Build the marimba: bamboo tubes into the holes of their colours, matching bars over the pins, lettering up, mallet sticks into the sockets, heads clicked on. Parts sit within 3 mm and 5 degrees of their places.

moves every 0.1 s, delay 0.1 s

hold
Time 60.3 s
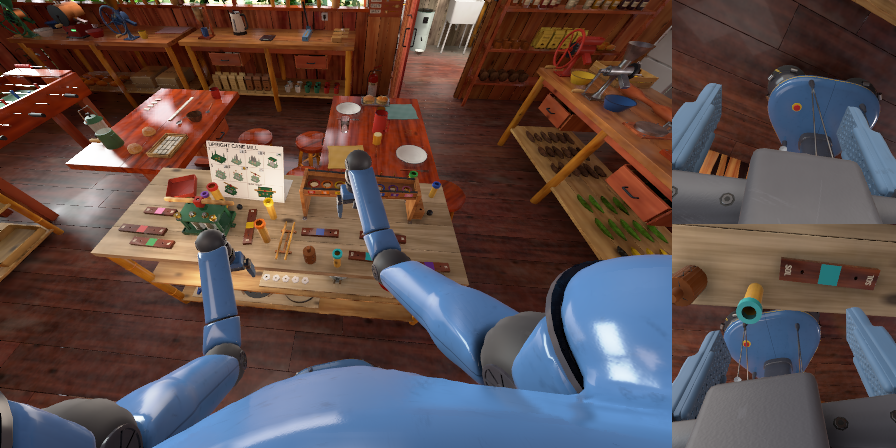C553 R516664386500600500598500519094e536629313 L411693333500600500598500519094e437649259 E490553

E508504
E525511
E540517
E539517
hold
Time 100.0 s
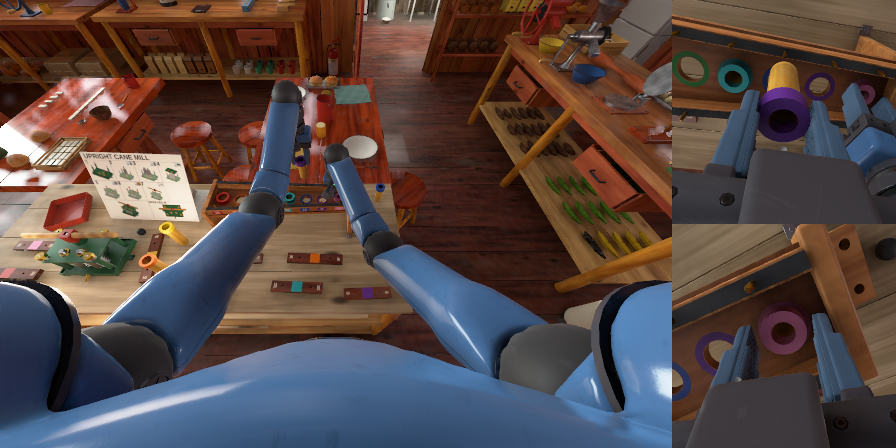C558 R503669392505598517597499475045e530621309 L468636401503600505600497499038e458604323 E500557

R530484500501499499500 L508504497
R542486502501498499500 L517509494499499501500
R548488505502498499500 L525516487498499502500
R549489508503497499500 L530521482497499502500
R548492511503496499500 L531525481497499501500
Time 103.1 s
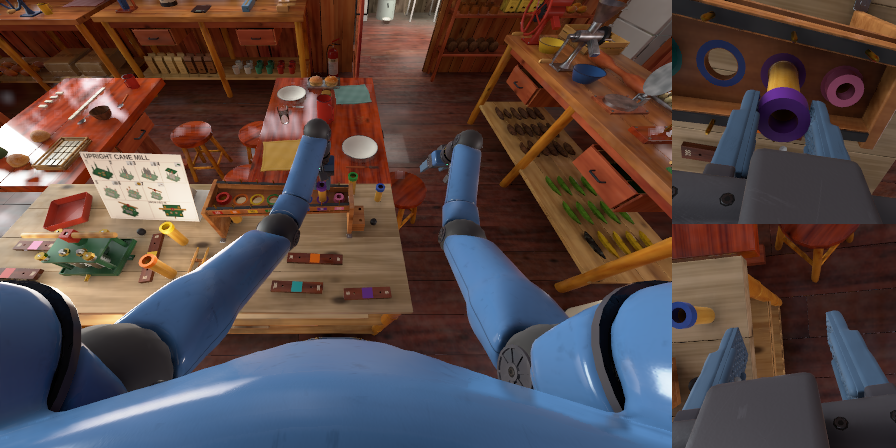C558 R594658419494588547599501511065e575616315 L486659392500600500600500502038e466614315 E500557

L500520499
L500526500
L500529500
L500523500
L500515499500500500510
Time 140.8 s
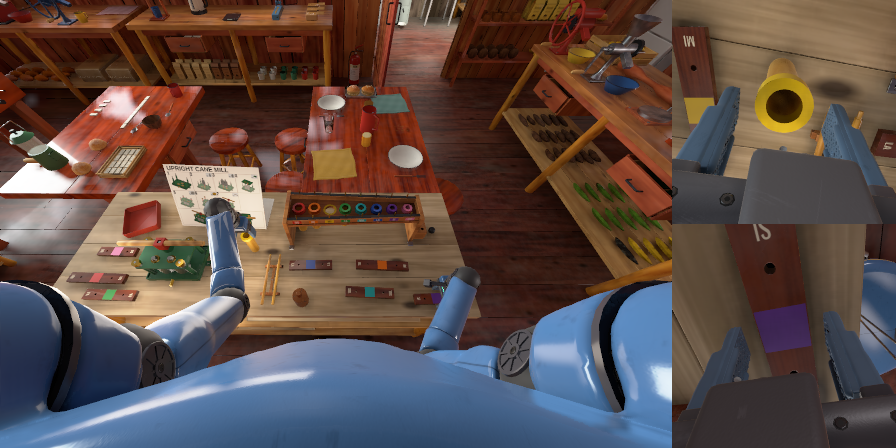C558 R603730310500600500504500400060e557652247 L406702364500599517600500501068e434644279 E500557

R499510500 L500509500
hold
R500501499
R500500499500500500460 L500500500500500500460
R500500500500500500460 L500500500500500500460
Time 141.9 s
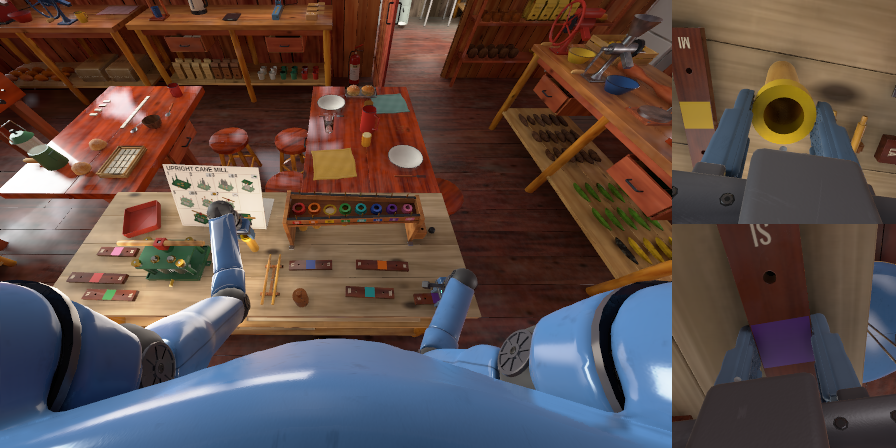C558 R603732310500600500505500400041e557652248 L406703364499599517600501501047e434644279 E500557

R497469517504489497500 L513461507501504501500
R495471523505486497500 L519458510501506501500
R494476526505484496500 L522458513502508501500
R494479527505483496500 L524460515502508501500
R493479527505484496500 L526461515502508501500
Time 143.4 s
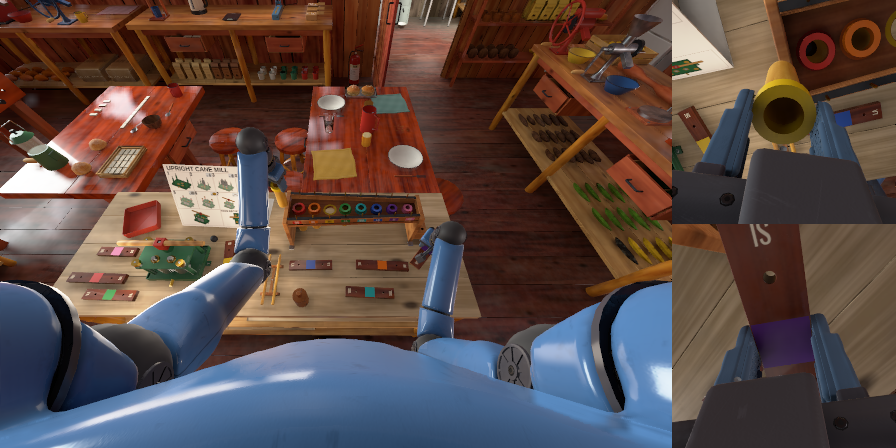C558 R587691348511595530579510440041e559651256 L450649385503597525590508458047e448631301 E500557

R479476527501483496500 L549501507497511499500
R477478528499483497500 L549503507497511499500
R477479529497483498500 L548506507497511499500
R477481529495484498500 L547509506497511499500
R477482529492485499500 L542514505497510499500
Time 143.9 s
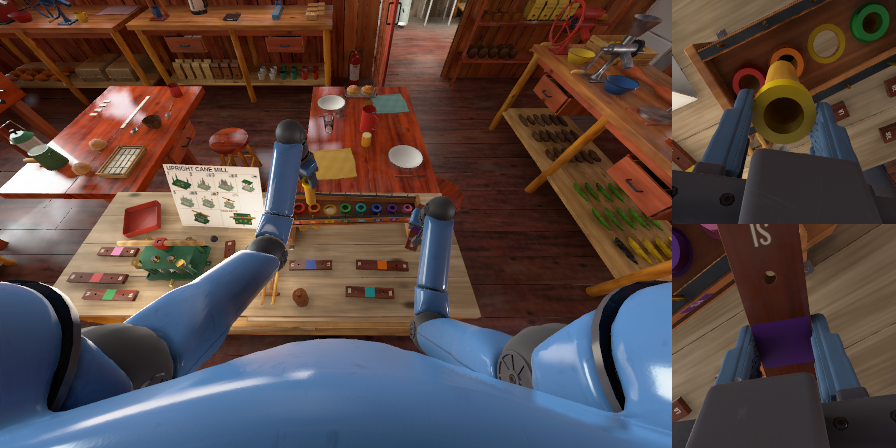C558 R575678364506594533595505469041e559649270 L477650390509598518579504439047e459625308 E500557

R479484527491487500500 L534518503497508499500
R484487522492490500500 L520520501
R490490515494493500500 L508519500500501499500
R494494506 L501512499
R498497501500499500500
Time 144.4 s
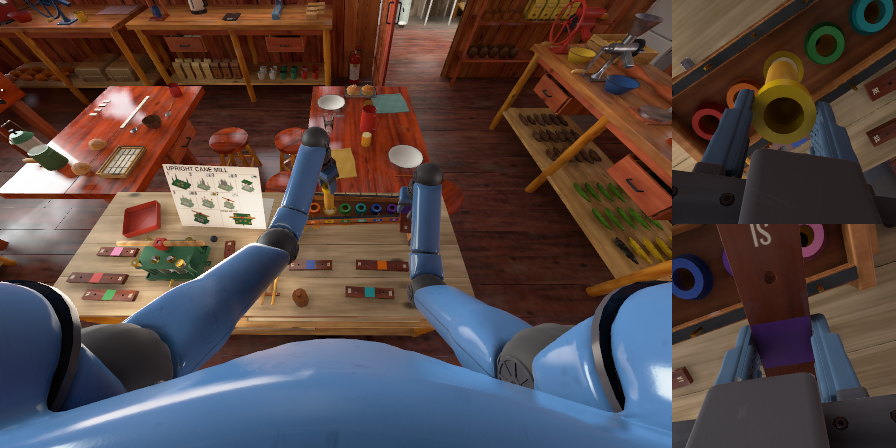C558 R565671376502598519599500490041e559640290 L492660392512599512572500431047e465621309 E500557

hold
hold
hold
hold
R500500500
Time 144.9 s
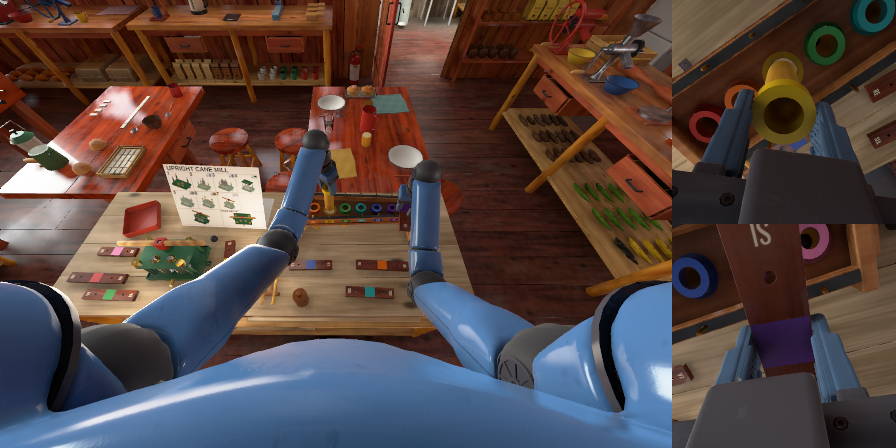C558 R565671377502598519600500491041e559640291 L492661392512598513572500431047e465622309 E500557

hold
hold
hold
L501502499500501501500
R500500500 L502505499
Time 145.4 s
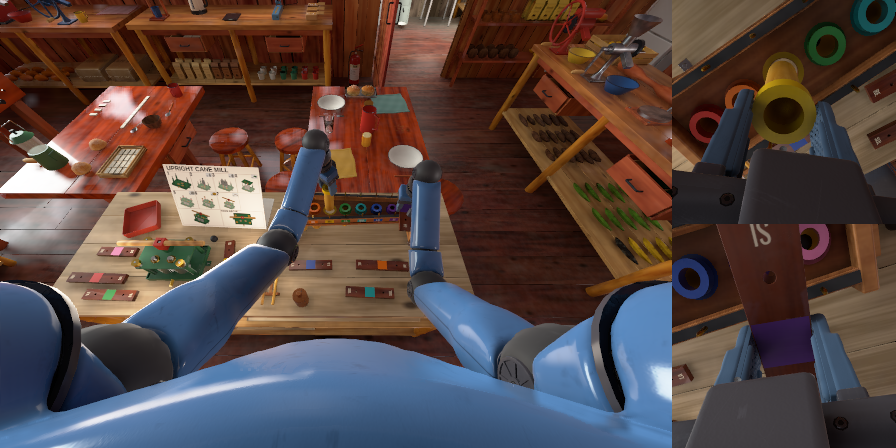C558 R565671377502598519600500491041e559640291 L492661392512598513572500431047e465622309 E500557

L502506499
L501507499
L500509499
L499510499
L499512499
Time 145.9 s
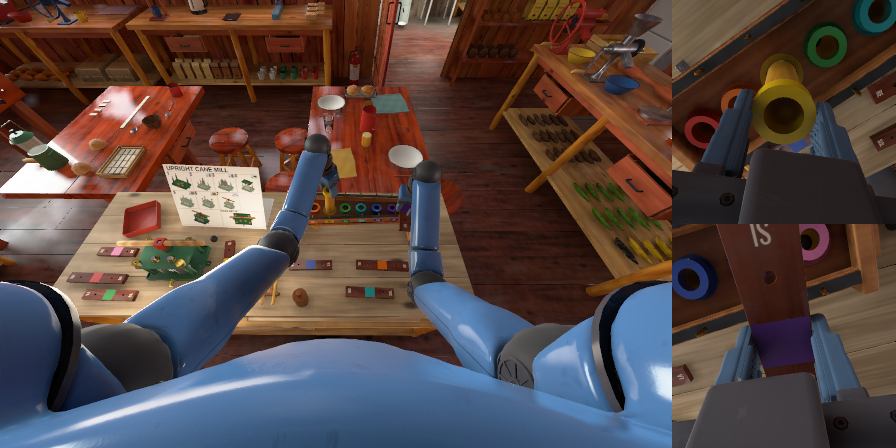C558 R565671377502598519600500491041e559640291 L493665391512599512571500430047e465622308 E500557

L500515500
L500522500
L500529499
L500533499501500500500
L500533500
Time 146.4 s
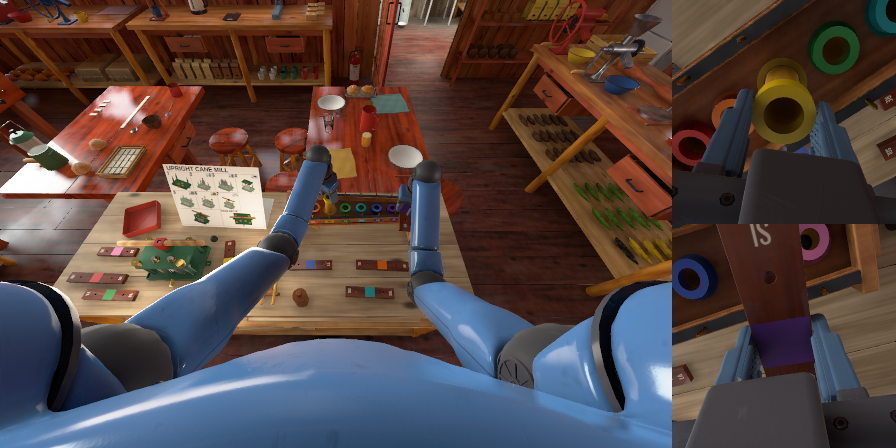C558 R565671377502598519600500491041e559640291 L493676391512599512571500430047e465624307 E500557

L500529500
L500524499
L500517499
L500510500500500500510
L500504500500500500508
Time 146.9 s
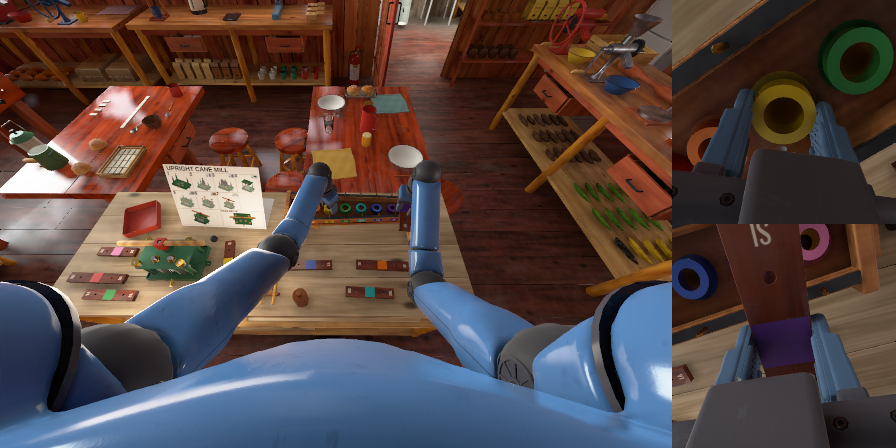C558 R565671377502598519600500491041e559640291 L493691391512598513571501430047e465624307 E500557

hold
hold
R499499500499500500500 L499498499
R497498505498499500500 L499490499
R495497511496498500500 L499481500500500500506
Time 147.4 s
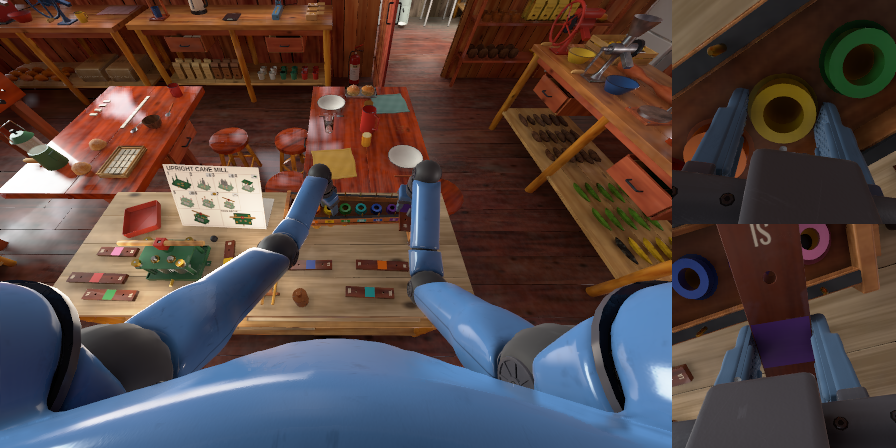C558 R565671377502598519600500491041e559640291 L493692391512598513571501430055e465624307 E500557

R493496517494496500500 L494474501501498500500
R491495522493495500500 L486472501501497500500
R490497523492495500500 L473476499501495499500
R490499521492496500500 L462482498502492499500
R492505516494497501500 L454488495503491499500
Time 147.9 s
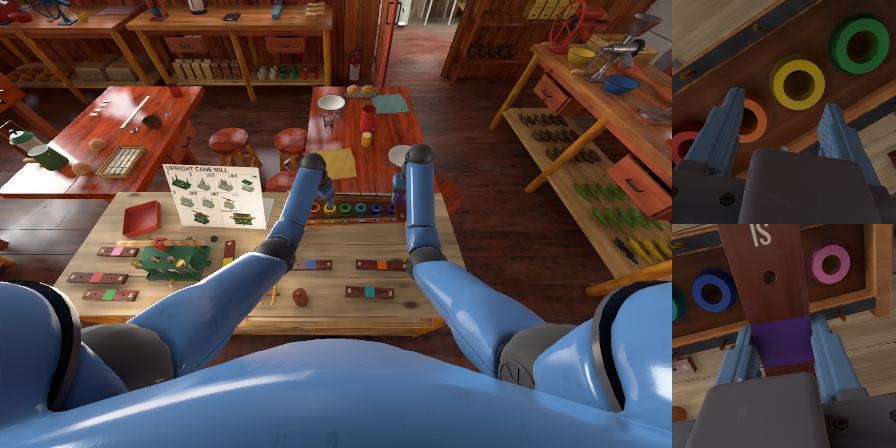C558 R560670387501600507600499498041e557629305 L486679391511598515574502433061e461627305 E500557

R494511511496497501500 L451491493504491499500
R497514506 L451494491503490499500
R500514502 L451496490503490499500
R501509500 L452499489503490499500
L453502487503490499500
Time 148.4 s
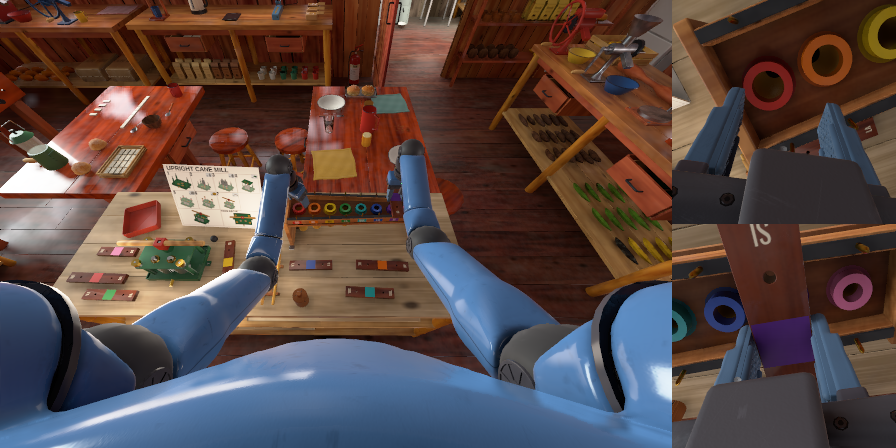C558 R558676393500600500600500502041e557622313 L460674387510597523585504448061e450635296 E500557

L454507484503490499500
L455511482502490499500
L457516480502489499500
L460519479503489499500
L461523478503490500500
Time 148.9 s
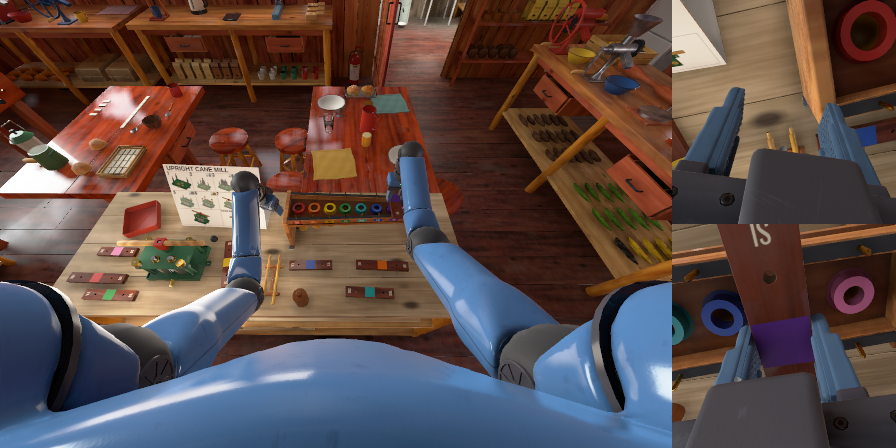C558 R558677393500600500600500502041e557622313 L435679378507595530594504466061e442642284 E500557

L463524478502490500500
L464525478502490499500
L464525478503490499500
L463526477502490499500
L464526477502490499500
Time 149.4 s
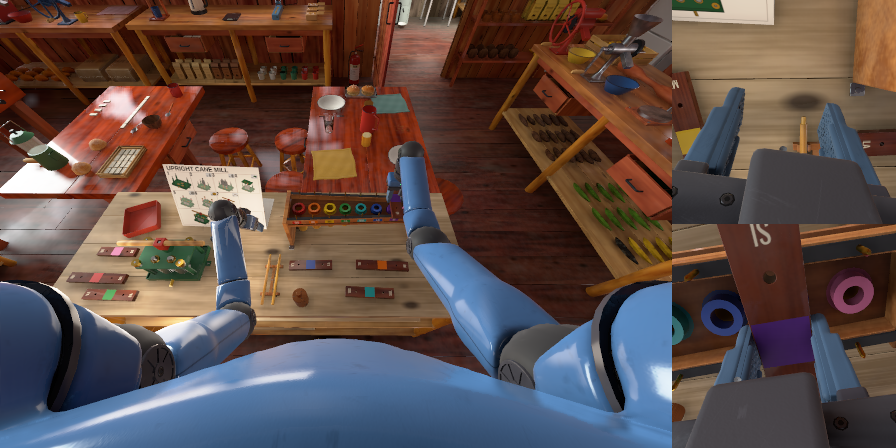C558 R558677393500600500600500502041e557622313 L415692366503593536599503485061e439648270 E500557

L464526478502490500500
L465526478502490500500
L465527478502490499500
L465527478503490499500
L466528479502491500500
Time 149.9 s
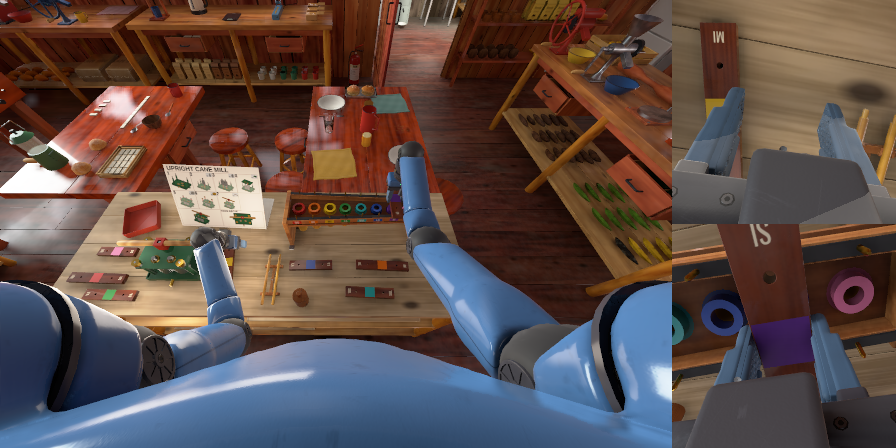C558 R558677393500600500600500502041e557622313 L395707353497592539600501504061e437650261 E500557

L469527481502492500500
L475521486501493500500
L483516491501495500500
L491508496
L498502498
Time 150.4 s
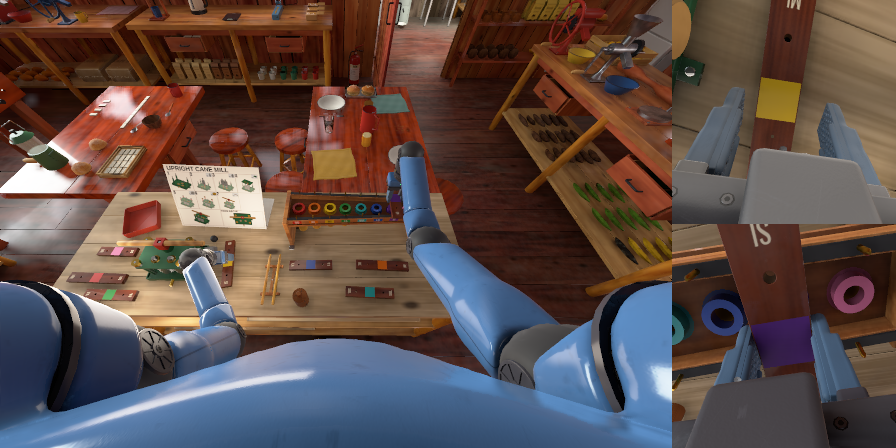C558 R558677393500600500600500502041e557622313 L380720344493591542598500518061e434649260 E500557

hold
hold
hold
hold
R499499499
hold
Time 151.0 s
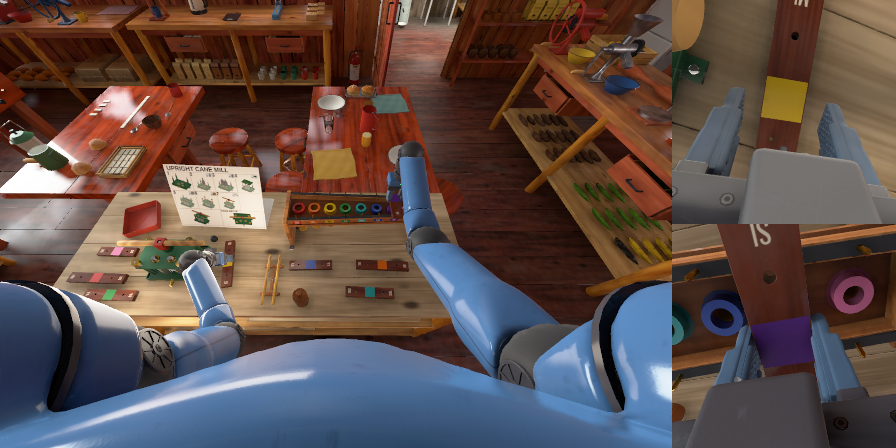C558 R558677393500600500600500502041e557622313 L380721344492590542598500518061e434650260 E500557

hold
hold
R501502499
R502506499
R502509499
R501509499 L500501500
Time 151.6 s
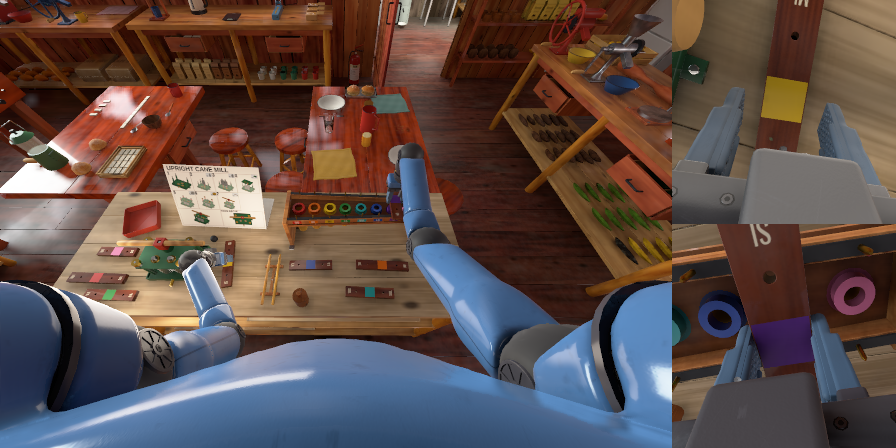C558 R559679392500600500600500502041e557622312 L380721344492590542598500518061e434650260 E500557

R500509499 L501509502
R500509500 L501517503500499500494
R500508500 L501521504
R500507500 L500520504500500500492
R500505500 L500515502
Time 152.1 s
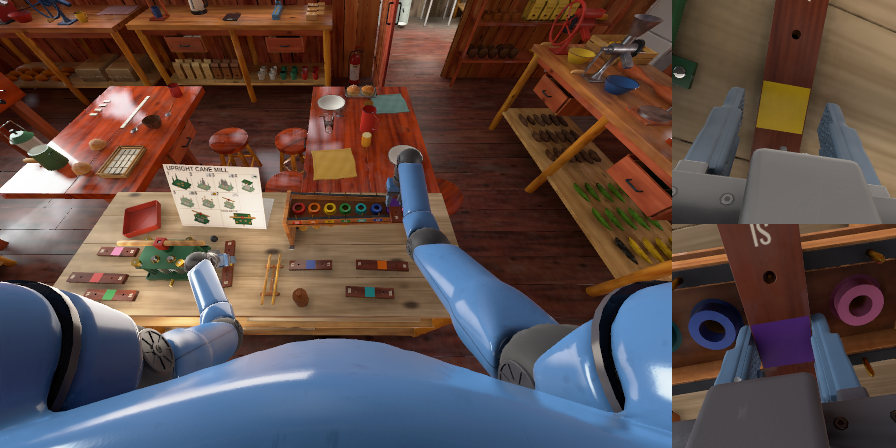C558 R559684392500600500600500502041e557622312 L380729345492591542598500519060e433649262 E500557

R500503500 L500509501
R500500500 L500505500
L500501500
hold
R500500499500500500512 L500499500500500500460
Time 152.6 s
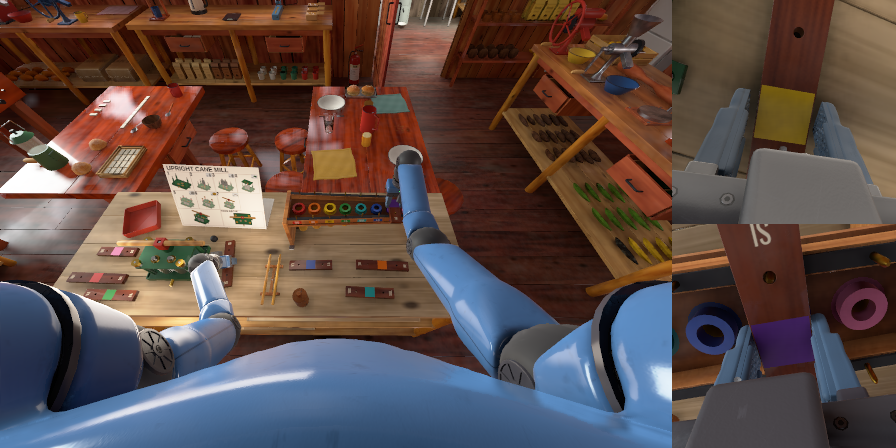C558 R559685392500600500600500502041e557622313 L380732346492591542598500519053e431648264 E500557

L500500500500500500460
L500500500500500500460
hold
L500499499500500500490
R500499500 L500499499500500500490
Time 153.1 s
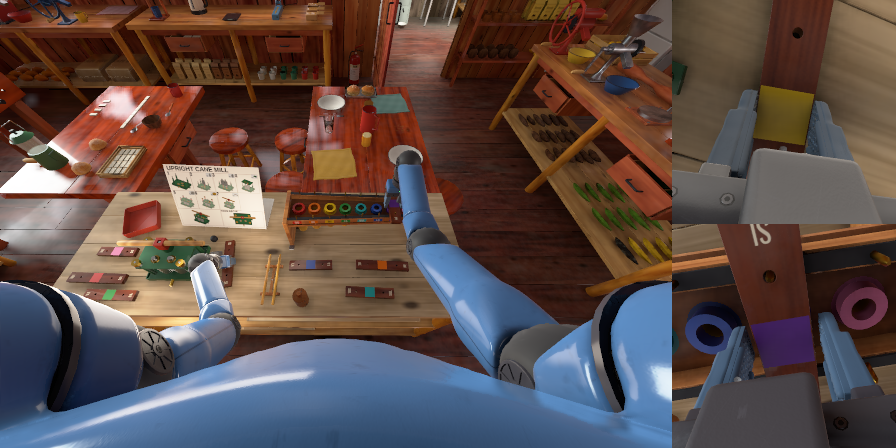C558 R559685392500600500600500502053e557622312 L380733346492591542598500519042e431648264 E500557

R500498500 L500498500500500500490
R500489500 L500490500
R500480499501500500508 L502481501
R498476492501497500500 L510471503
R496478483501492500500 L520463507500501500500
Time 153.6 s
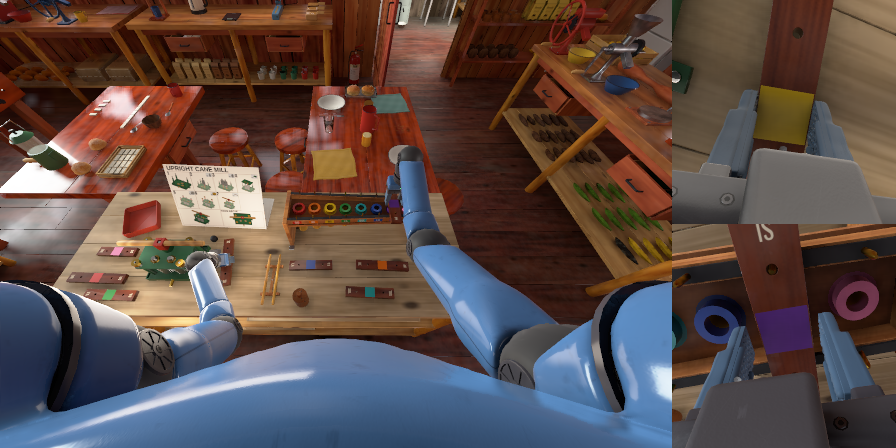C558 R559679392500600501600500502053e557623312 L381727346492591541598500519042e432648263 E500557

R494484474501488500500 L528462511
R492492466502484501500 L532464514501502500500
R490498463502482501500 L535467515
R490501462502482501500 L536468516501502500500
R490504462502482501500 L536469516501502500500
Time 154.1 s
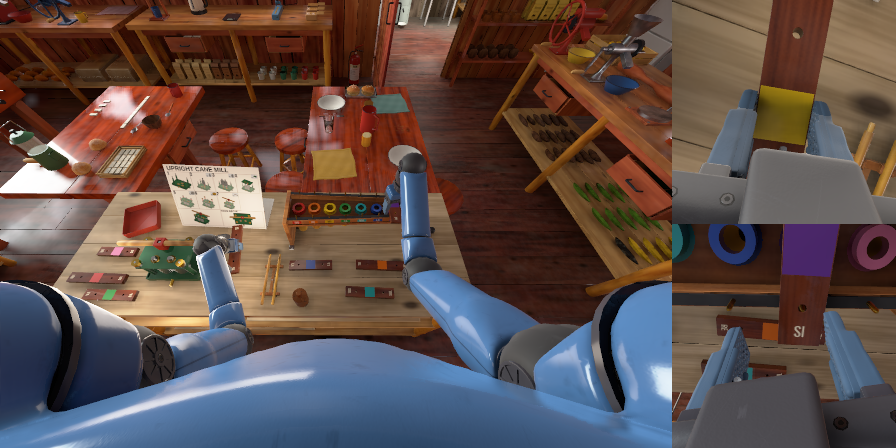C558 R554673376498600505596500529061e556635298 L397707354493590542599500516042e439650259 E500557

R489507462502481501500 L536470517501502499500
R489512463502481502500 L537470517501503499500
R489516464501482502500 L538470517
R490520467501482502500 L538471516500502500500
R490524469501482502500 L538472516500502500500
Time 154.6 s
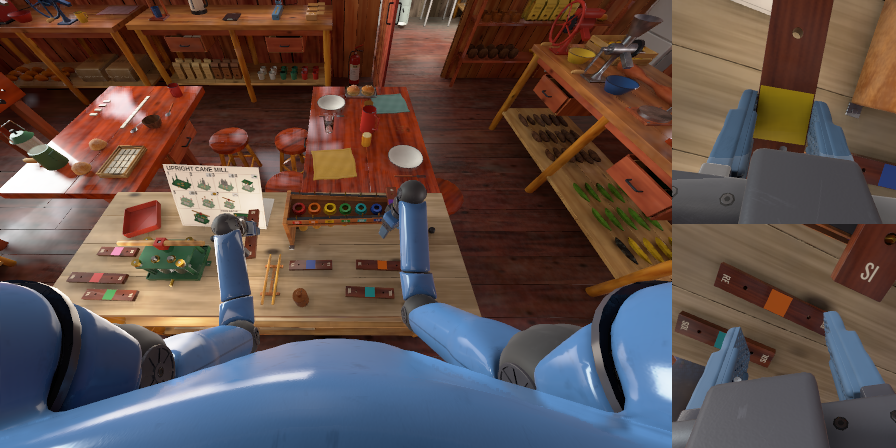C558 R549679356493600507580501560061e555646278 L417691363494590544599500513042e442650261 E500557

R490526470501482502500 L539472517500502500500
R489527470501482502500 L540474517500502500500
R489528471502482502500 L541476516500502499500
R490528471502482502500 L542479515500502499500
R490528471501482502500 L544481516500502500500
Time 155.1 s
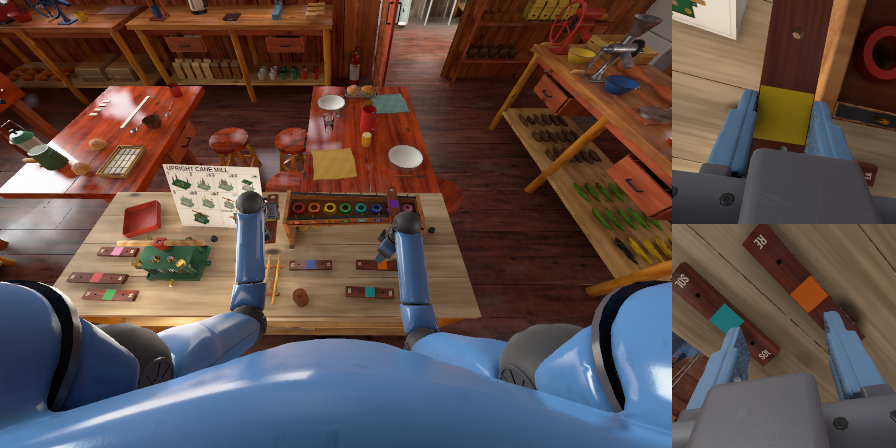C558 R543694339487599507554501584061e555651259 L439677372496590544600500509042e446648269 E500557

R490529471501482502500 L545483516500502500500
R490530471501482502500 L545486516500502500500
R490530471501482502500 L546488517500502500500
R490530472502482502500 L546490516500502500500
R491530474502483502500 L547492516500502499500
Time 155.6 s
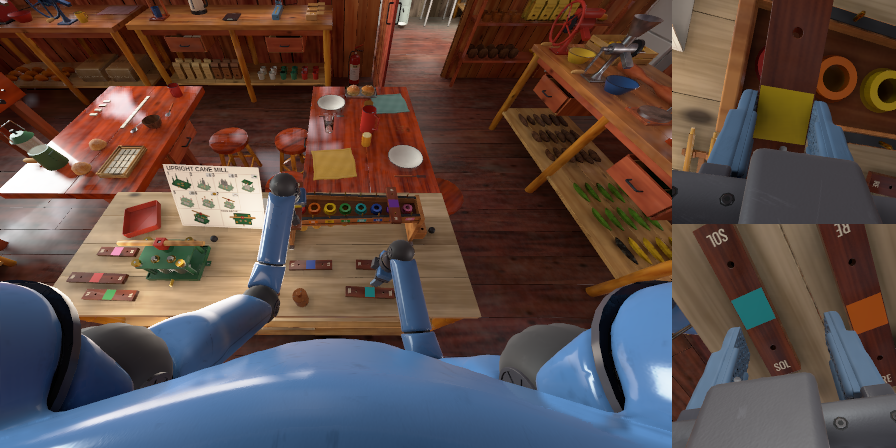C558 R538711323482598503522501597061e556652243 L464669382497590543600501506042e453644281 E500557

R493526478501487502500 L547495516500502499500
R495520485500491501500 L546498516499502500500
R498511492 L541504514499502500500
R500503498500499500500 L534510512500502500500
L520515507
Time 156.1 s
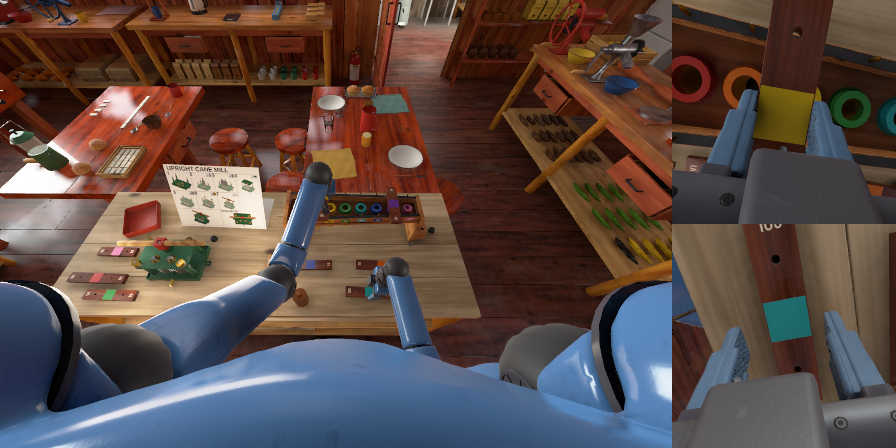C558 R535722315480598501504500600061e557652236 L488669391498591542600501503042e463636292 E500557

L508517502
L501511500
hold
hold
R500500500
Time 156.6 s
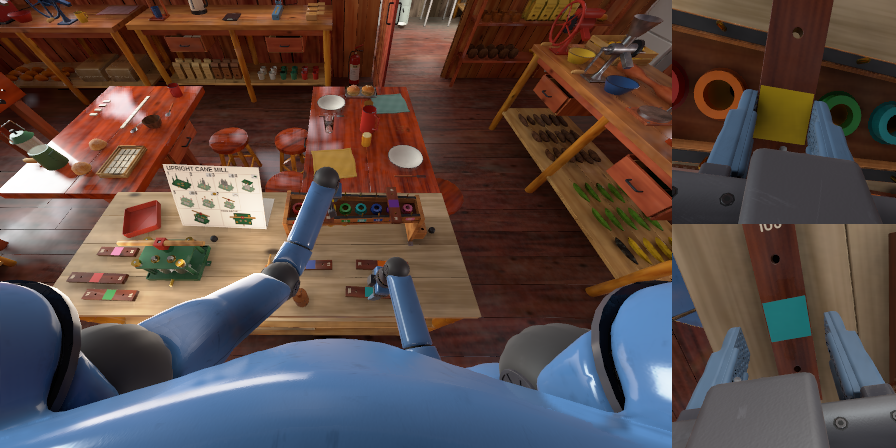C558 R535721315480598501504500600061e557652236 L492675392499591542600500502042e466635293 E500557

hold
hold
L501503499
L502506498
L502507499
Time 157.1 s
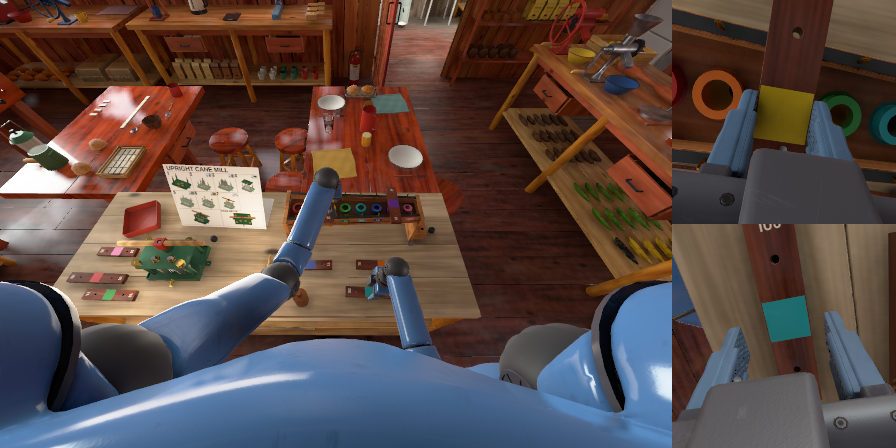C558 R535722315480598501504500600061e557652236 L492676392499591542600500502042e466635293 E500557

L501506500
L501507500
L500507499
hold
hold
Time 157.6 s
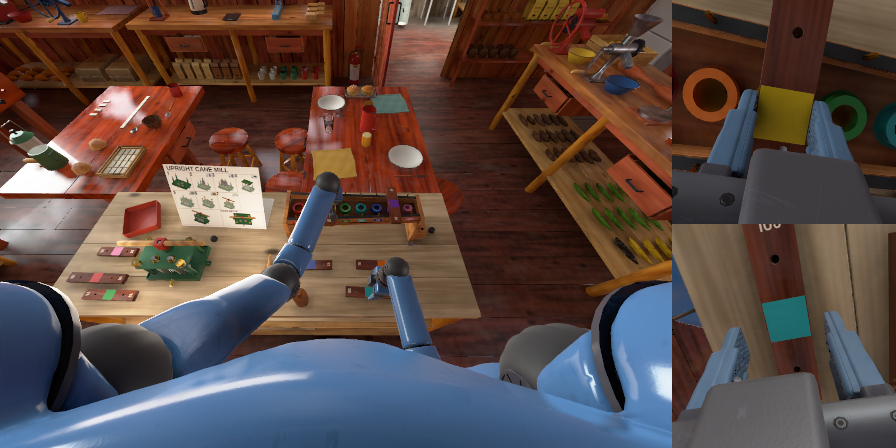C558 R535722315480598501504500600061e557652236 L493680392499591542600500502042e466635293 E500557

hold
R500509500501499501500 L500502500
R501519500501498501494 L500504500
R501522501500499500500 L500505500
R499521501500500500492 L500506500
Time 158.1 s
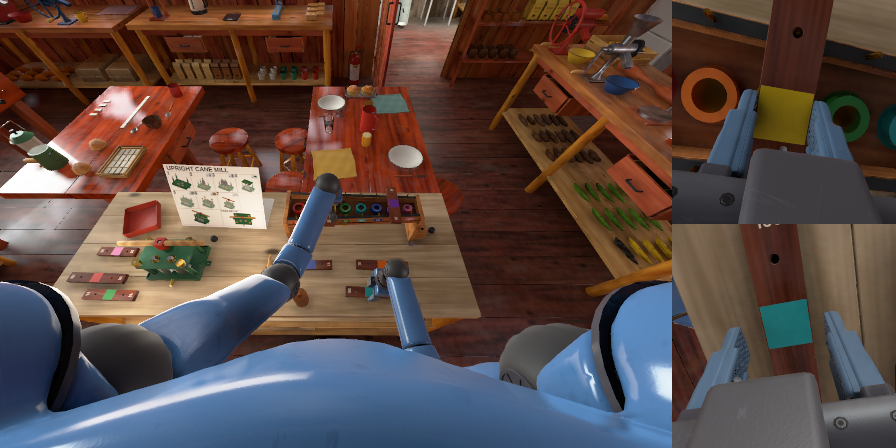C558 R536727315479598501503500600061e557652236 L493681392499590543600500502042e466636293 E500557

R499516500 L500505500
R499510499 L500502499
L500500499
hold
R500500500
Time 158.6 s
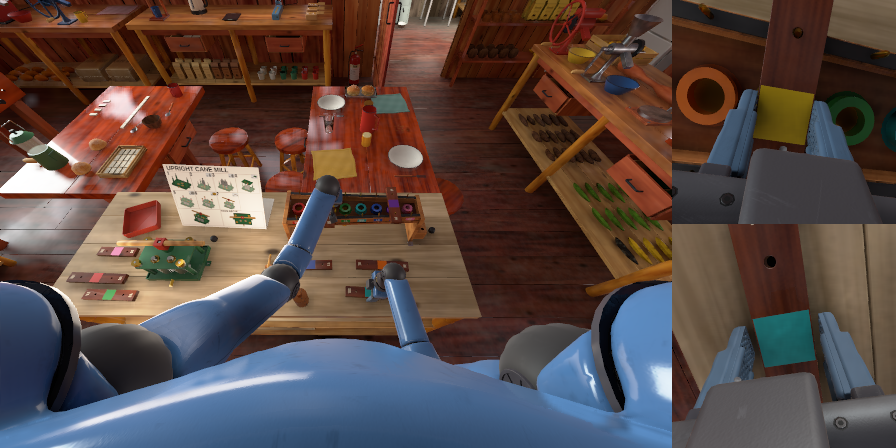C558 R535733315479598501503500600053e556652239 L493683392499591542600500502042e466636292 E500557

R500500500500500500460 L500500500500500500512
R500500500500500500460
R500500500500500500460
hold
R500499500500500500460
R500499500500500500490
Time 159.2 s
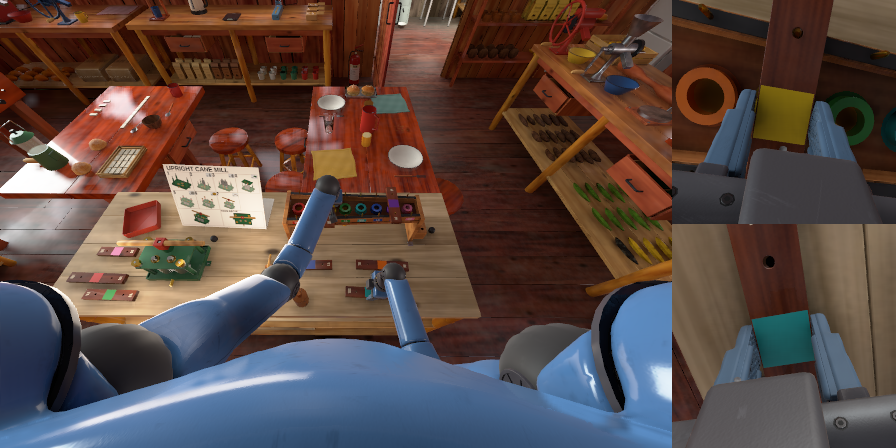C558 R535733315479598501503500600042e556652239 L493683392499591542600500502051e466636292 E500557

R500498500500500500490 L500498499
R500489500500500500490 L500491499
R500478502500501500500 L499482498499500499508
R502467511500506500500 L496476494499497499500
R504459521500511501500 L492477487499493499500
